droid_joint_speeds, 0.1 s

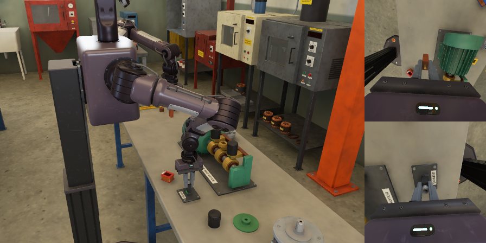R joints 74 28 -120 105 -57 -23 -106, 327 -105 62, 0 0 -100, -100 0 0, 15. L joints 116 63 -125 125 -74 3 59, 377 263 272, 0 0 -100, 100 0 0, 15. Torso joints 856. Base. Camera -99 -1091 850, 34 84 -42, 93 -36 1

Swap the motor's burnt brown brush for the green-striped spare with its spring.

[0.06, 0.03, 0.03, 0.09, -0.08, 0.02, 0.06, 0.92, 0.00, 0.00, 0.00, 0.00, 0.00, 0.00, 0.00, 0.93, 0.001, 0.000, 0.000, 0.00]
